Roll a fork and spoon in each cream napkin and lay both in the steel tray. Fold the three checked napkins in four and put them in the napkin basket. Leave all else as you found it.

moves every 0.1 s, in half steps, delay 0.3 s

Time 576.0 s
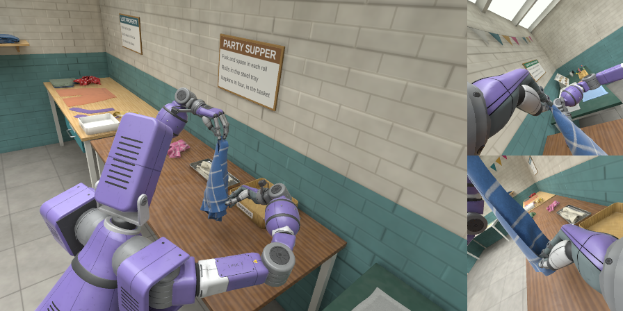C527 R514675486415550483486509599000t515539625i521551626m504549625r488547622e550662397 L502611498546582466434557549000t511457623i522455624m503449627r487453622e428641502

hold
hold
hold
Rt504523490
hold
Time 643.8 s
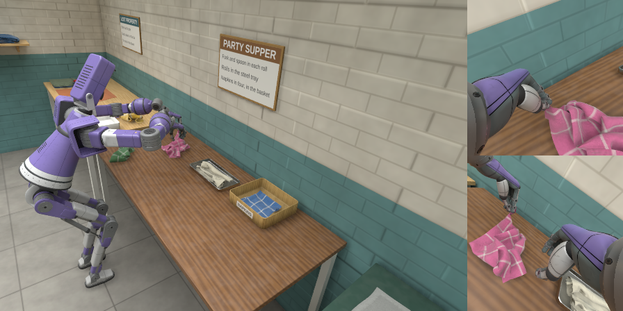C527 R427695671500599516564488576040t515519624i521574626m504575625r488574622e415654568 L418700727525595483414514451000t514453623i523449626m504454625r487453621e310673724

R507490488511490509500 L482432480508502496500e491470508
R506492489511490509500 L482432480510504498500
R506492489511490509500 L484432479511504496500
R504492488511488509500 L482432480509502495500
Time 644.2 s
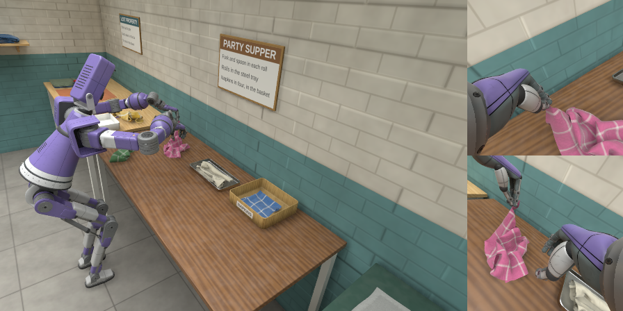C527 R428693668492597523558486580040t515519624i521574626m504575625r488574622e413656561 L414686722529595490414521454000t514453623i523449626m503454625r487453621e308667726

R506492489509490508500 L481432482509502495500
R505492491508490509500 L480430484509502495500
R504494493506492508500 L481434485508502496500
R504492493506492508500 L480432486507502495500t504482492
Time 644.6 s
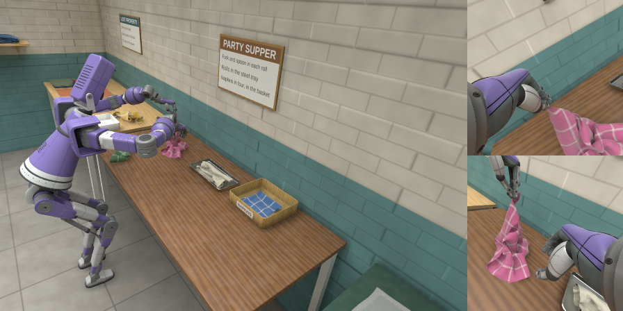C527 R429691666484594529553483583040t515519624i521574626m504575625r488574622e412657557 L411672718532595496414527457000t514453623i523449626m503454625r487453621e306661727

R502494491505492509500 L481430485508504494500e494464501
R505494491504492508500 L481432485508504496500e496462499
R505492491504492508500 L480430484508502496500e493462499
R504494493505494509500 L480434484507502495500
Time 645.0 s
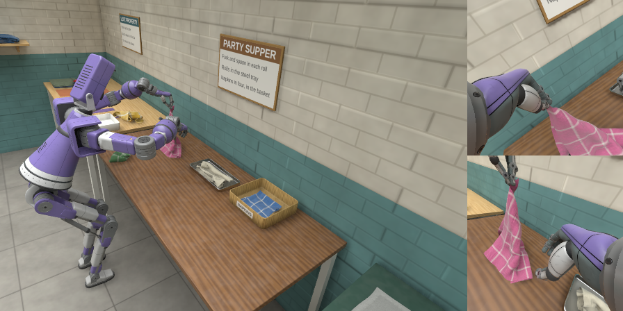C527 R430689664476592533548482586040t515519624i521574626m504575625r488574622e412658555 L407657715535594501414533460000t514453623i523449626m503453625r487453621e305655727

R504494493506494508500 L480432486508502494500
R504492493506492508500 L479430488508502494500
R502494494506492508500 L480432486507502495500
R502494494505492509500 L480432486507502495500
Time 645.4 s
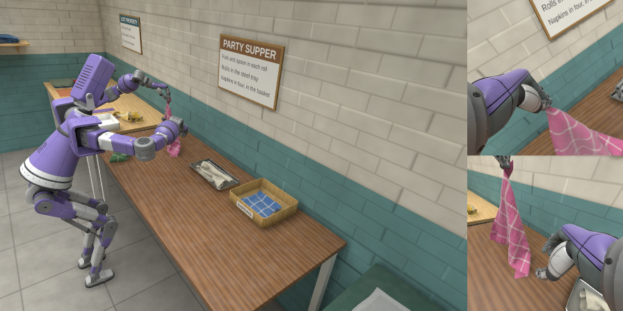C527 R430688663469589534545482587040t515519624i521574626m504575625r488574622e412660554 L403643712539592506415538464000t514452623i523449626m503453625r487453621e305647727

R502496494504492508500 L480432489509502495500
R502494494505492507500 L479430491509504495500
R501494496506492508500 L479432491507504495500e495462491
R501494496506494508500 L479438491507502495500e492462491
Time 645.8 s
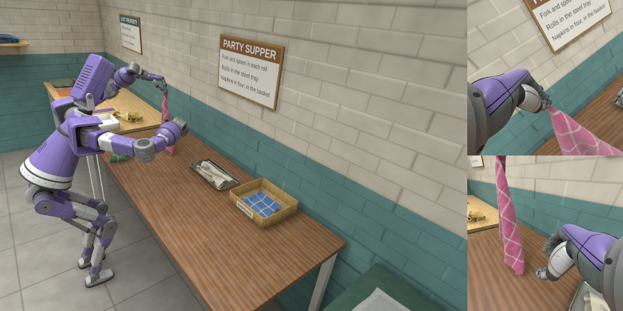C527 R430686661462585536541481589040t515519624i521574626m504575625r488574622e412661554 L398628710543590510416543467000t514452623i523449626m503453625r487453621e304640725

R501496498503496505500 L484448492507500495500
R501498498502496504500 L487460494505502497500
R501498498502496504500 L493472496504502498500
L496484499
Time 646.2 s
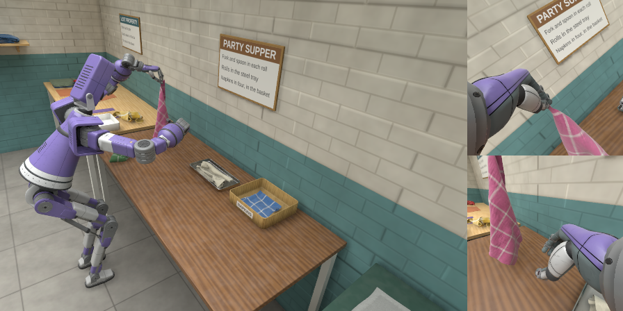C527 R430685660456581537538479590040t515519624i521574626m504575625r488574622e412663555 L394615708546588514417548471000t514452623i523449626m503453625r487453621e303633724

hold
hold
hold
hold
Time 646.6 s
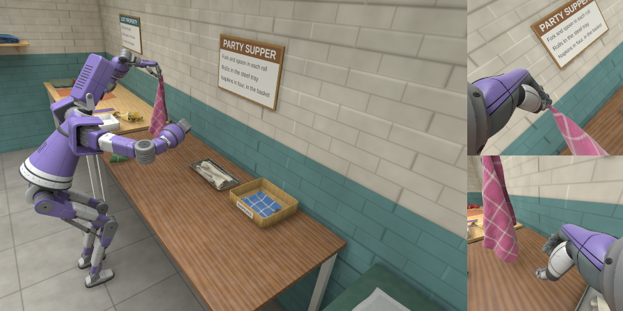C527 R431684660453580537536479591040t515519624i521574626m504575625r488574622e412663555 L393609707547587516418550473000t514452623i523449626m503453625r487453621e303631723

hold
hold
hold
hold
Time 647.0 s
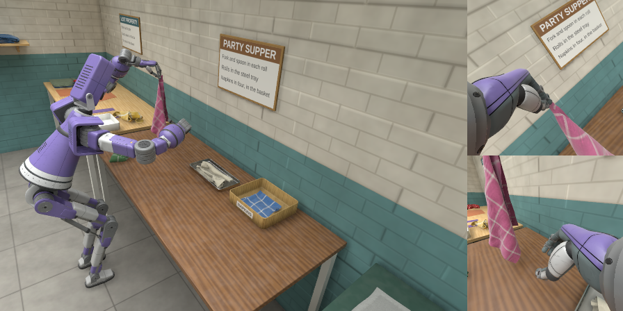C527 R431685660453580537536479591040t515519624i521574626m504575625r488574622e412663555 L393609707547587516418550473000t514452623i523449626m503453625r487453621e303631723

hold
hold
hold
hold
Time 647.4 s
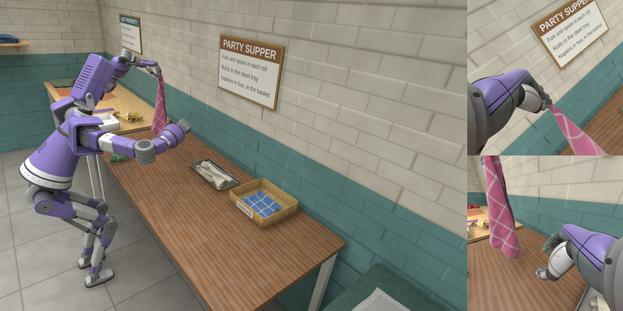C527 R431684660453580537536479591040t515519624i521574626m504575625r488574622e412663555 L393609707547587516418550473000t514452623i523449626m503453625r487453621e303631723

hold
hold
hold
hold
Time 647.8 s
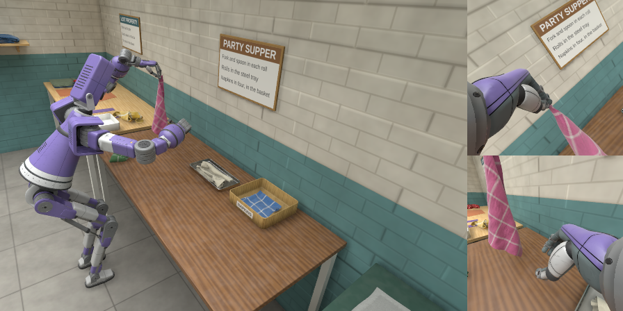C527 R431684660453580537536479591040t515519624i521574626m504575625r488574622e412663555 L393609707547587516418550473000t514452623i523449626m503453625r487453621e303631723

hold
hold
hold
hold
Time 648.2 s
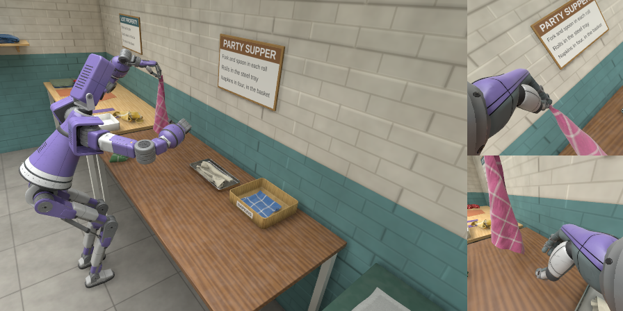C527 R431684660453580537536479591040t515519624i521574626m504575625r488574622e412663555 L393609707547587516418550473000t514452623i523449626m503453625r487453621e303631723

hold
hold
hold
hold
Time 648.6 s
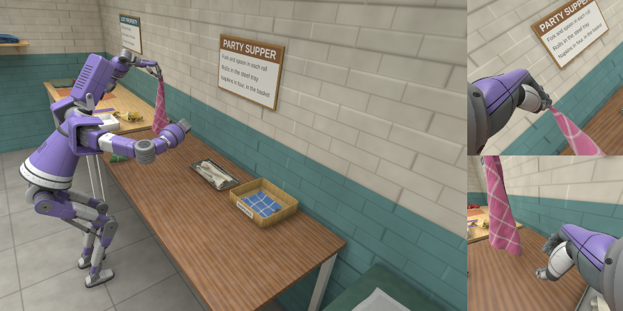C527 R431684660453580537536479591040t515519624i521574626m504575625r488574622e412663555 L393609707547587516418550473000t514452623i523449626m503453625r487453621e303631723

hold
hold
hold
hold
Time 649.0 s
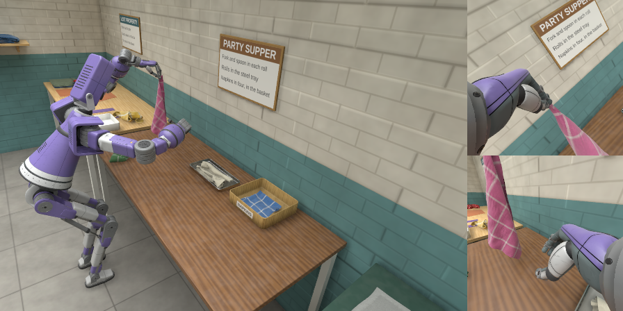C527 R431684660453580537536479591040t515519624i521574626m504575625r488574622e412663555 L393609707547587516418550473000t514452623i523449626m503453625r487453621e303631723

hold
hold
hold
hold
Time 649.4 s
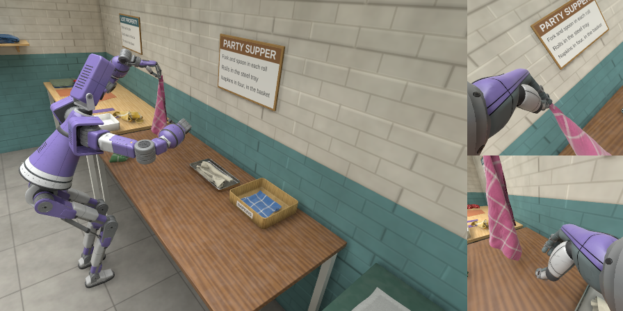C527 R431684660453580537536479591040t515519624i521574626m504575625r488574622e412663555 L393609707547587516418550473000t514452623i523449626m503453625r487453621e303631723

hold
hold
hold
hold
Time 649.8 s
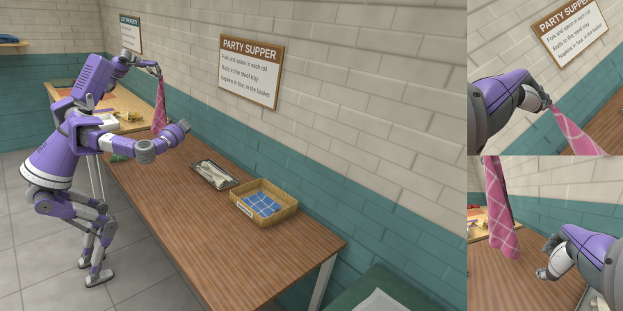C527 R431684660453580537536479591040t515519624i521574626m504575625r488574622e412663555 L393609707547587516418550473000t514452623i523449626m503453625r487453621e303631723

hold
hold
B499498499
B498495498
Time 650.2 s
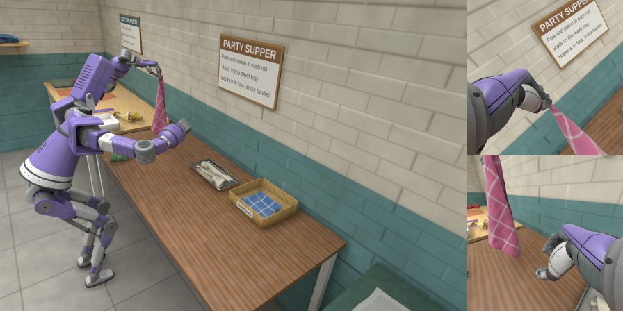C527 R431684660453580537536479591040t515519624i521574626m504575625r488574622e412663555 L393609707547587516418550473000t514452623i523449626m503453625r487453621e303631723

L500500497 B496491496
R500500497 B495487495
B493484493
B492480492
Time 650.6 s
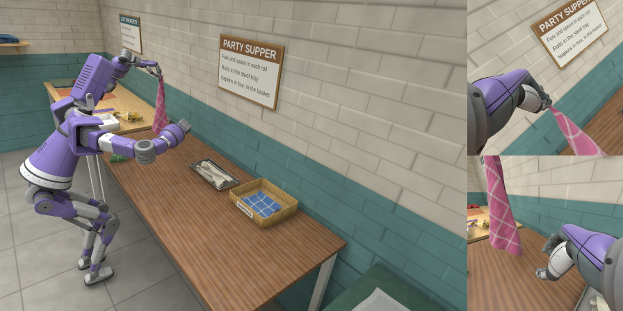C527 R431685658454580537537479591040t515519624i521574626m504575625r488574622e412663552 L394609706547587516418550473000t514452623i523449626m503453625r487453621e304631721

B490477490
B489475489
B487472487
B487469487
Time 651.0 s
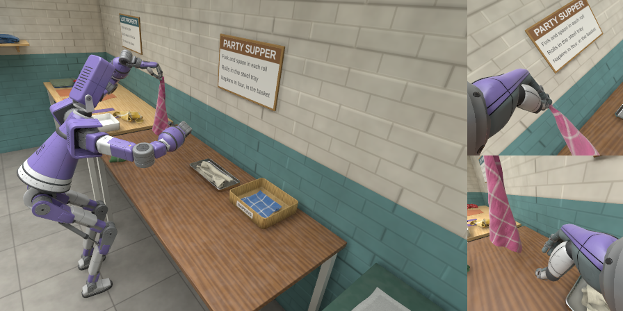C527 R434684648454580538538479590040t515519624i521574626m504575625r488574622e413663541 L398610696548587515417550475000t514452623i522449626m503453625r487453621e310631712

B485466486
B485464485
B484463483
B483462483
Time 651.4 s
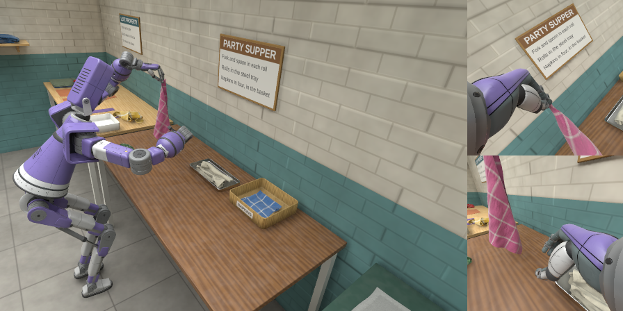C527 R439684630456580540542479588040t515519624i521574626m504575625r488574622e414663523 L404610679548587513416550478000t513452623i522449626m503453625r487453621e317631698

B483462483
B483461484
B483460483
B483461483
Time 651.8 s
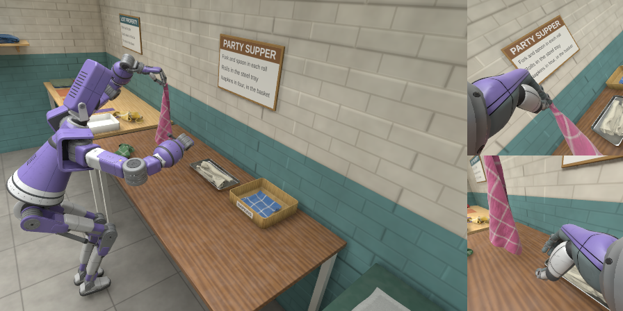C527 R445685606458580542546479586040t515519624i521574626m504575625r488574622e414663500 L412610657549587511415550482000t513452623i522449626m503453625r487453621e326631680

B483461483
B483461483
B484463484
B484464484
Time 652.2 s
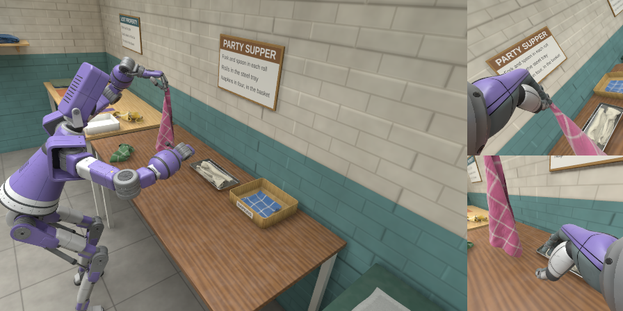C527 R449685580460580544550479584040t515519624i521574626m504575625r488574622e414663477 L420610633549587508414550487000t513452623i522449626m503453625r487453621e335631660

B485466485
B486468486
B487471488
B488473488
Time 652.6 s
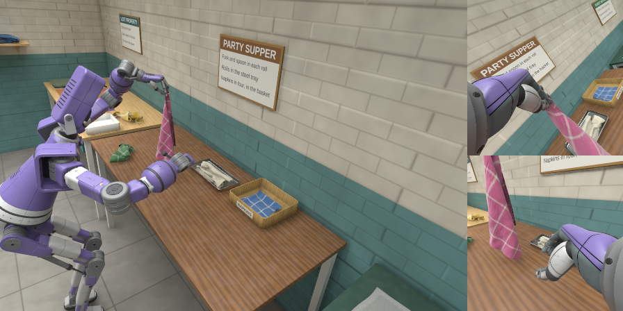C527 R452685556462580546554479581040t515519624i521574626m504575625r488574622e412663455 L425610610549587506414550491000t513452623i522449626m503453625r487453621e341631642

B490475489
B491478490
Li497514494 B492482493
B494486494
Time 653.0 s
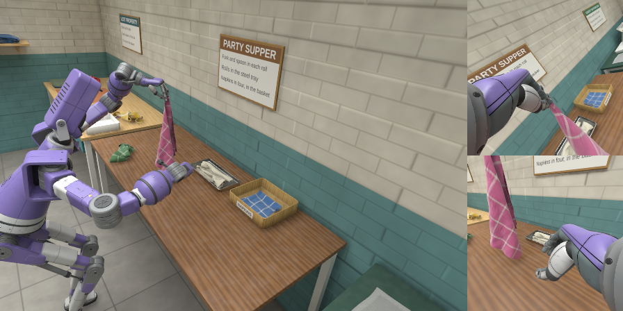C527 R454684538464580547557479579040t515519624i521574626m504575625r488574622e410663438 L428610593550587504414550494000t513452623i522449626m503453625r487453621e346631628

B496489495
B497493497
hold
hold
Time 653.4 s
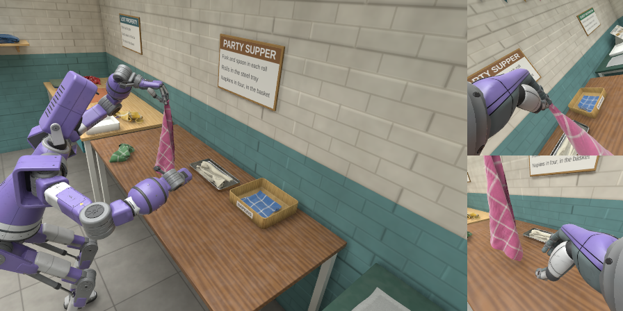C527 R454684526465580548559479578040t515519624i521574626m504575625r488574622e408663429 L430609582550587503413550496000t512452623i521448626m503452626r487453621e348631620

hold
hold
hold
hold
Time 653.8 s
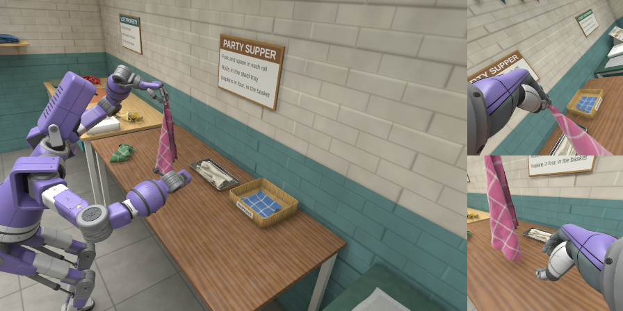C527 R454684525465580548559479578040t515519624i521574626m504575625r488574622e408663429 L430609580550587503413550496000t512452623i521448626m503452626r487453621e348631619

hold
hold
hold
hold
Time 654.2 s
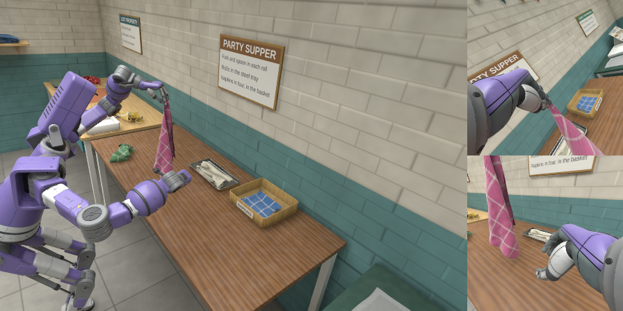C527 R454684525465580548559479578040t515519624i521574626m504575625r488574622e408663429 L431609580550587503413550496000t512452623i521448626m503452626r487453621e348631619

hold
hold
hold
hold
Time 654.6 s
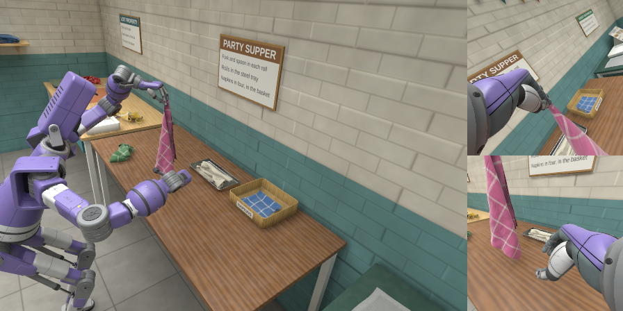C527 R454685525465580548559479578040t515519624i521574626m504575625r488574622e408663428 L431610580550587503413550496000t512452623i521448626m503452626r487453621e348631619

hold
hold
hold
hold
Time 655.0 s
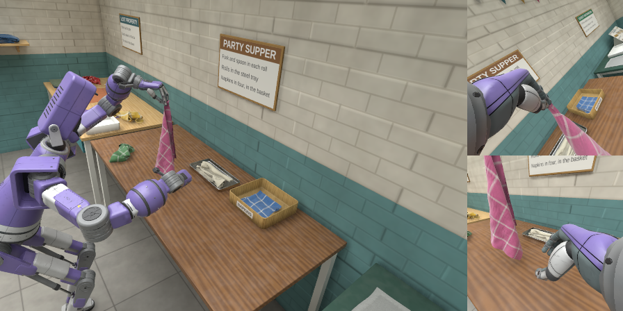C527 R454685525465580548559479578040t515519624i521574626m504575625r488574622e408663428 L431610580550587503413550496000t512452623i521448626m503452626r487453621e348631619

hold
hold
hold
hold
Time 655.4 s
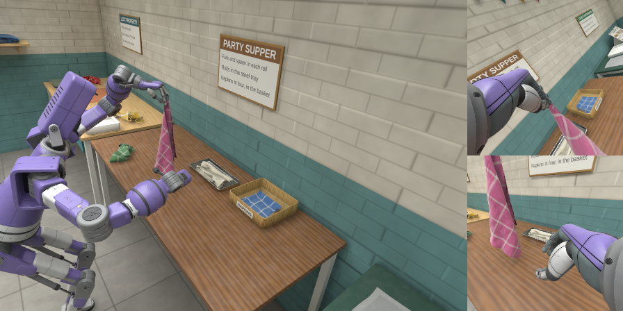C527 R454685525465580548559479578040t515519624i521574626m504575625r488574622e408663428 L431610580550587503413550496000t512452623i521448626m503452626r487453621e348631619

hold
hold
hold
hold
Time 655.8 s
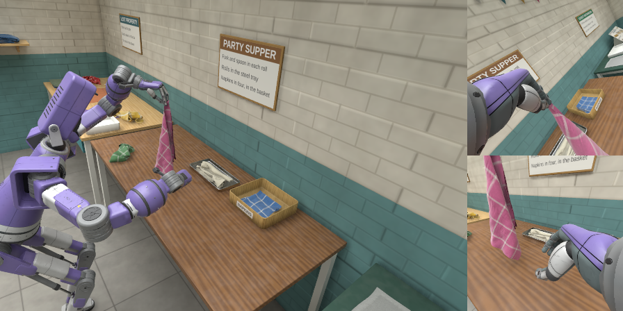C527 R454685525465580548559479578040t515519624i521574626m504575625r488574622e408663428 L431610580550587503413550496000t512452623i521448626m503452626r487453621e348631619

hold
hold
hold
hold
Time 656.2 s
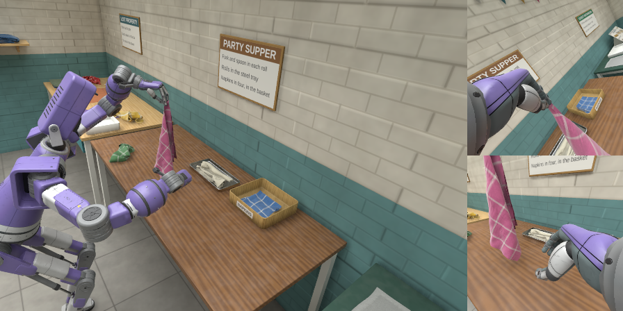C527 R454685525465580548559479578040t515519624i521574626m504575625r488574622e408663428 L431610580550587503413550496000t512452623i521448626m503452626r487453621e348631619

hold
hold
hold
hold
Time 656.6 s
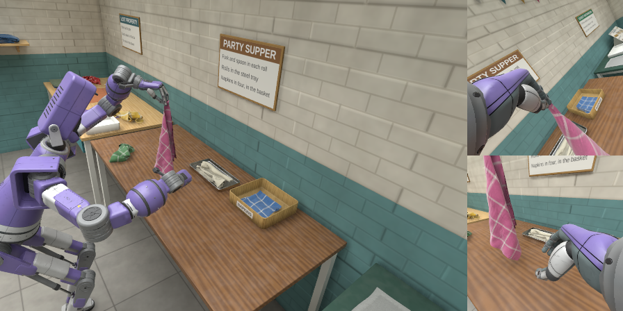C527 R454685525465580548559479578040t515519624i521574626m504575625r488574622e408663428 L431610580550587503413550496000t512452623i521448626m503452626r487453621e348631619

hold
hold
hold
hold
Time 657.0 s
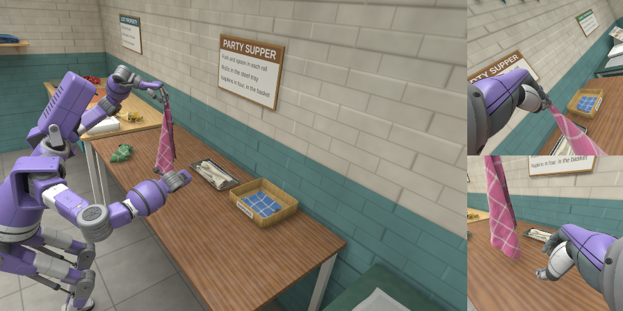C527 R454685525465580548559479578040t515519624i521574626m504575625r488574622e408663428 L431610580550587503413550496000t512452623i521448626m503452626r487453621e348631619

L498500499500504500500
R500500500500498503500 L498500499500510500500
R499498502 L500500497498516499500
R499498502499498504500 L498500496498520499500
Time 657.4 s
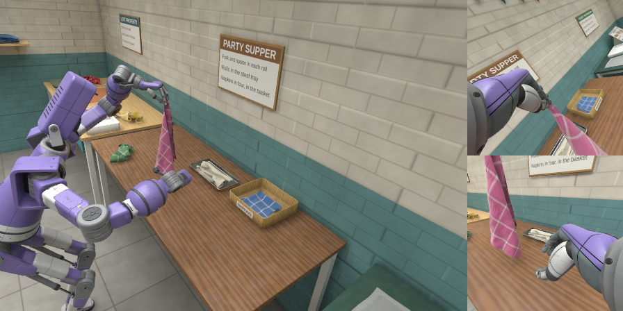C527 R454685525465580548559479578040t515519624i521574626m504575625r488574622e408663428 L430609580550587503413550497000t512452623i521448626m503452626r487453621e348631619

R499498502499498504500 L497500495498522499500
R499498502501498506500 L497500495500524497500
R499498502501496506500 L498500496498526496500
R499500502501496506500 L499500494497526497500
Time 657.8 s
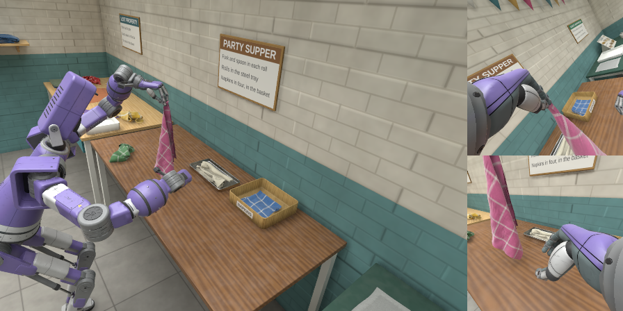C527 R454684525462579548559481579040t515519624i521574626m504575625r488574622e409663429 L430610579550586495414551508000t512452623i521449626m503452626r487453621e348634621

R499498502499498504500 L499500494498526499500
R497498500499498504500 L498500493498524499500
R497498500501496506500 L498500493498524499500
R499498502501496506500 L499500494498526499500
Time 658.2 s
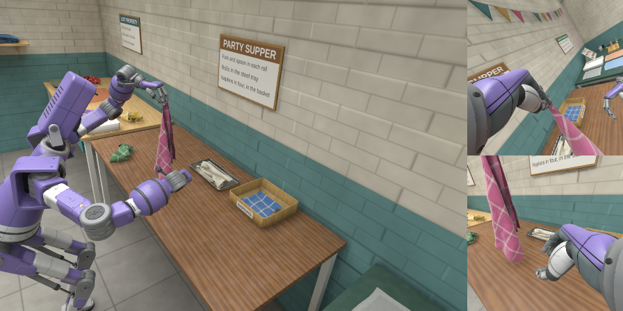C527 R454684525458578547558483580040t515519624i521574626m504575625r488574622e410663431 L430610578550585485418552523000t512452623i521449626m503452626r487453621e349638622

R499498502501498506500 L499502494498526499500
R499498502499498504500 L498500496500524497500
R499498502499498504500 L498500493500524497500
R499498502501496506500 L498500493498526499500
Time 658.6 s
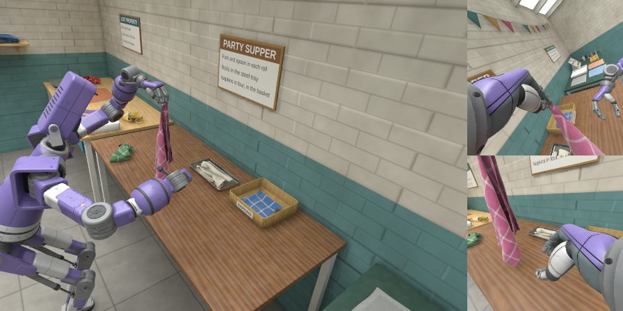C527 R453683525454576546556485581040t515519624i521574626m504575625r488574622e410664432 L429609576548584475424554537000t512452623i521449626m503452626r487453621e350641622

R500498500501496506500 L499502494498526499500
R499498502501498506500 L501502496498526499500
R499498502499498504500 L501500493498524499500
R499498502501498506500 L498498493498524499500
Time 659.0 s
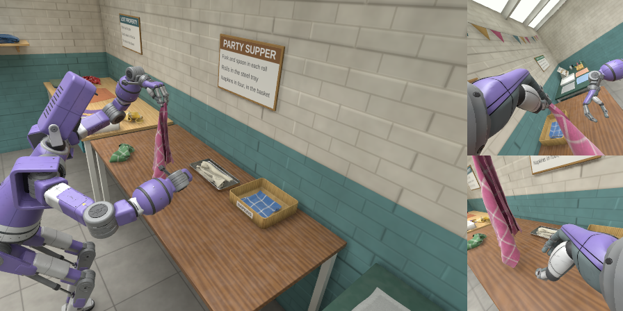C527 R453683525450574545555487583040t515519624i521574626m504575625r488574622e411664434 L429609574544584466433555550000t512452623i521448626m503452626r487453621e353643620

R499498502501496506500 L498500493500526497500
R497500500501496506500 L499500494500524497500
R499500502499498504500 L499500494498522499500
R499500502499498504500 L499500494498520499500
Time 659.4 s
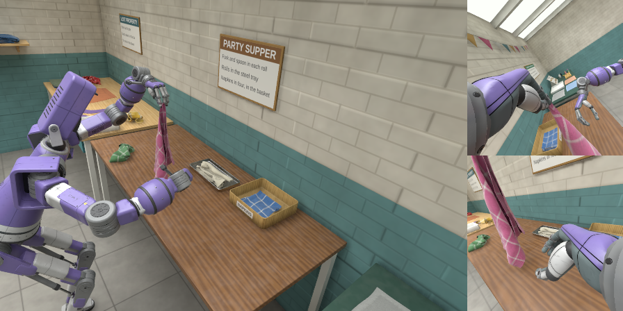C527 R452682526446572544554489584040t515519624i521574626m504575625r488574622e412664435 L428609573538583458444556561000t512452623i521449626m503452626r487453621e357643617

R499498502 L498500496498516499500
L500500497500510500500
L501500498500504500500
L501500498500502500500
